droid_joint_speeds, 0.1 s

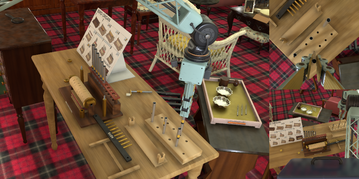R joints 21 57 65 0 58 -150, 957 -363 944, 0 0 -100, 78 63 0, 13. Torso joints 154. Camera 295 -1013 1648, 44 69 -57, 86 -50 7

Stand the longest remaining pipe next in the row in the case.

[-0.06, -0.23, 0.11, 0.05, 0.11, 0.17, 0.95, 0.000]
